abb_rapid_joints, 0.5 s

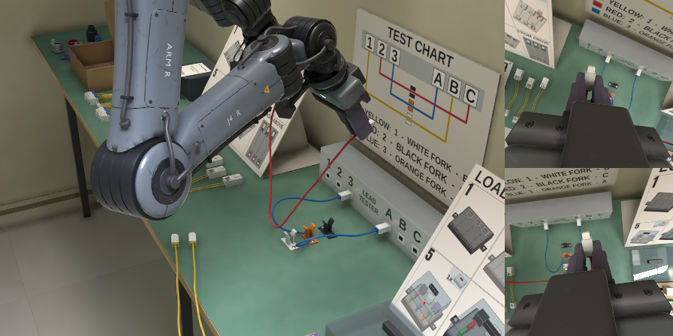R joints -21 24 -25 135 11 -75 13, 370 -168 311, 54 8 -84, 17 -99 1, 14. L joints 25 34 -77 126 5 -101 90, 350 88 299, 49 16 -86, 31 -95 0, 14. Torso joints 680. Base. Camera -166 -1064 829, 31 81 -50, 93 -36 0
T_ROB_R: MoveAbsJ [-20.8,23.6,-24.6,134.8,11.2,-75.1,13.3], vmax, fine, tool0;
T_ROB_R: g_MoveTo 14.0;
T_ROB_L: MoveAbsJ [25.1,33.9,-76.9,126.1,4.9,-101.0,89.6], vmax, fine, tool0;
T_ROB_L: g_MoveTo 14.0;
Set_torso [679.7];
Set_base [0.0,0.0,0.0];

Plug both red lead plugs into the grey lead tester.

T_ROB_R: MoveAbsJ [-10.0,11.1,-17.5,123.5,6.1,-77.1,9.1], vmax, fine, tool0;
T_ROB_R: g_MoveTo 0.0;
T_ROB_L: MoveAbsJ [18.7,32.2,-59.8,121.4,4.8,-89.6,65.7], vmax, fine, tool0;
T_ROB_L: g_MoveTo 0.0;
Set_base [0.1,0.1,0.0];
